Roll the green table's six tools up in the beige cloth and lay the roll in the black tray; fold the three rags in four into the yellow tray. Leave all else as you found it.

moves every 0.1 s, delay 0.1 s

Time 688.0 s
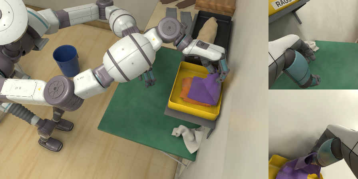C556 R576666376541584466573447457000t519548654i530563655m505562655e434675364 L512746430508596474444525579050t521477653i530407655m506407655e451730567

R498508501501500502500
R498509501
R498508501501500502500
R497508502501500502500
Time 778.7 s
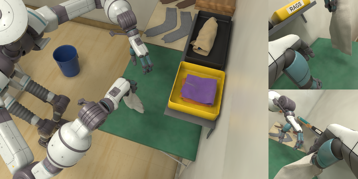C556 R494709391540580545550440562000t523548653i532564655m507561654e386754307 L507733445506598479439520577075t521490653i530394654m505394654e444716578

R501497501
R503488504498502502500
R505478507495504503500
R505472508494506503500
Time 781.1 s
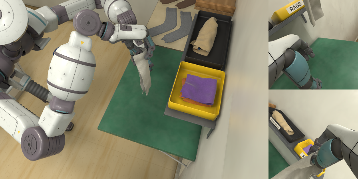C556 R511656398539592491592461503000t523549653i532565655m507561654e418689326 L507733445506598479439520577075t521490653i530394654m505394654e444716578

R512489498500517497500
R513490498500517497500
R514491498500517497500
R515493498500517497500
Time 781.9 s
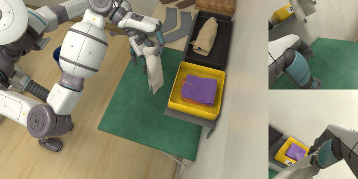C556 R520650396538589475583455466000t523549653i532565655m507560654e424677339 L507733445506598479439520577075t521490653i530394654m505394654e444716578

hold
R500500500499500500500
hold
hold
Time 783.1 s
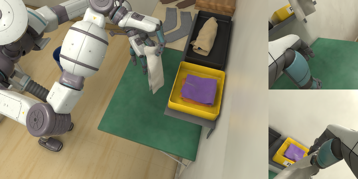C556 R521650396539589474582454466000t523549653i532565655m507560654e424677339 L507733445506598479439520577075t521490653i530394654m505394654e444716578

hold
hold
hold
hold
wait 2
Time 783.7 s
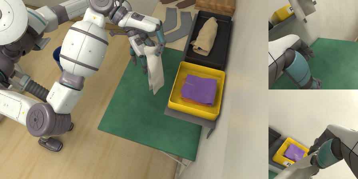C556 R521650396539589474582454466000t523549653i532565655m507560654e424677339 L507733445506598479439520577075t521490653i530394654m505394654e444716578

hold
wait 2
R501501500
R503501499
R506502498
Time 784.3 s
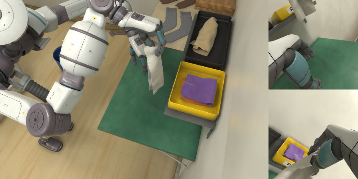C556 R521650396539589474582454466000t523549653i532565655m507560654e424677339 L507733445506598479439520577075t521490653i530394654m505394654e444716578

R508503497
R511504496
R512504496
R513504496
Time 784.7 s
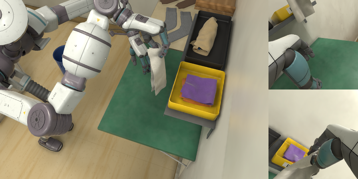C556 R525651394538589474582455466000t523549653i532565655m507560654e424678340 L507733445506598479439520577075t521490653i530394654m505394654e444716578

R513503495
R513503495
R512503495
R513503495
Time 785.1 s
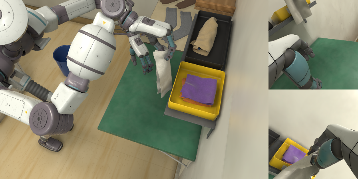C556 R531653392538589474582455466000t523549653i532565655m507560654e425679341 L507733445506598479439520577075t521490653i530394654m505394654e444716578

R513502496
R513502496500501499500
R513502496
R514502495e502498504
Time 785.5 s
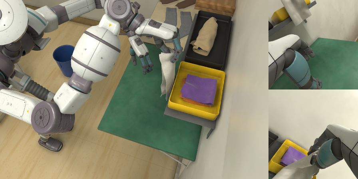C556 R536654390539589474582454465000t523549653i532565655m507560654e426680343 L507733445506598479439520577075t521490653i530394654m505394654e444716578

R514502495500501499500e500497502
R514501495e501499503
R514502495499501498500
R515502495
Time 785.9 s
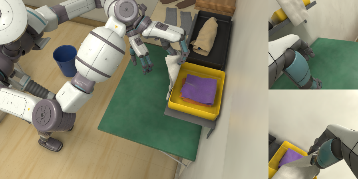C556 R542654388540588473581453465000t523549653i532565655m507560654e427679344 L507733445506598479439520577075t521490653i530394654m505394654e444715579

R515503495499501499500
R515501495500501499500
R514500496500501499500
R514500495500501499500
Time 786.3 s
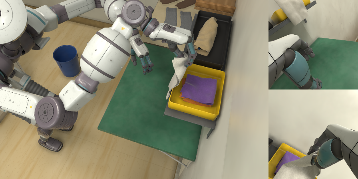C556 R548655386540588472580452464000t523549653i532565655m507560654e429679347 L507733445506598479439520577075t521490653i530394654m505394654e444715579

R514500495499501498500
R515500495
R516500495499501498500 L500500500
R517499494
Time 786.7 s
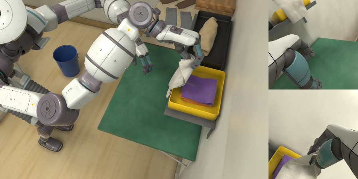C556 R555655384541587471579450463000t523549653i532565655m507560654e430679351 L507733445506598479439520577075t521490653i530394654m505394654e444715579

R517500494500501499500
R517499494500501499500e502494510
R517499495499502498500
R516499494
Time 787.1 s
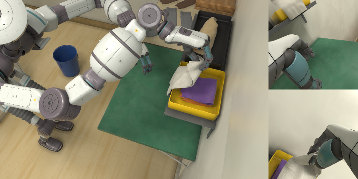C556 R562655381541586470577450462000t523549653i532565655m507560654e431677355 L507734445505598479439520577075t521490653i530394654m505394654e444716578

R515498496499501498500
R513500495
R512500496
R510500496500501499500
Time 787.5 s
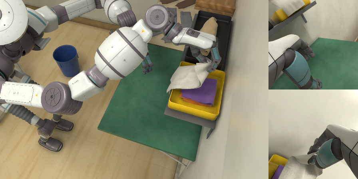C556 R568654379542585469576448461000t523549653i532565655m507560654e433675360 L507733445506598479439520577075t521490653i530394654m505394654e444716578

R509500497
R506500498499501499500
R504500499
R502500500500500499500
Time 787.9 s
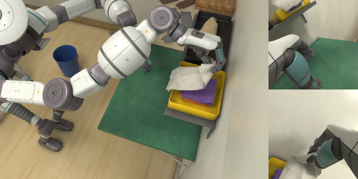C556 R570654378542585468575447461000t523549653i532565655m507560654e433675363 L507733445506598479439520577075t521490653i530394654m505394654e444716578

hold
hold
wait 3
R501499499
R502499499
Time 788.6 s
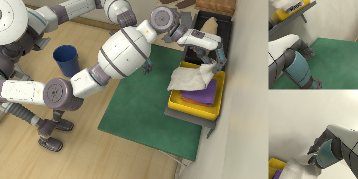C556 R571654378543584468575447461000t523549653i532565655m507560654e433675363 L507733445506598479439520577075t521490653i530394654m505394654e444716578

R503498499
R504498499
R504498498499501499500
R504498499
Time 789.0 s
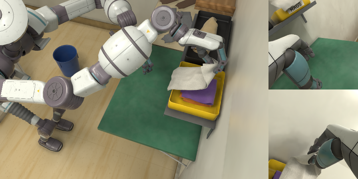C556 R572653378543585468575447460000t523549653i532565655m507560654e434674365 L507733445506598479439520577075t521490653i530394654m505394654e444716578

R505498498
R505497498
R505497499
R505497499
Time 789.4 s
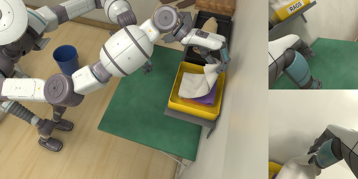C556 R574652377543584467574446460000t523549653i532565655m507560654e434672368 L507733445506598479439520577075t521490653i530394654m505394654e444716578

R504497499500501499500
R504498498
R504499499e499494504
R503499499e498493502
